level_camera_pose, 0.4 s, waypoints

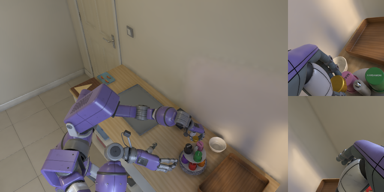R 71 808 487, 66 49 57, 67 -4 -74, 96, tips 15 -12 123, 21 106 124, 4 106 125, -13 107 122. L 292 1092 755, 0 100 1, -99 0 -17, 29, tips 15 -23 124, 23 -67 125, 6 -67 125, -11 -44 55. Base. Camera 1324, -1 69 72, 100 2 0
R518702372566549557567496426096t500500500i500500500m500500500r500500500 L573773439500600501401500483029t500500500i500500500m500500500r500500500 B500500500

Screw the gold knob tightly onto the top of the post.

L573774436500600501401500483015t500486497i500505499m501507498
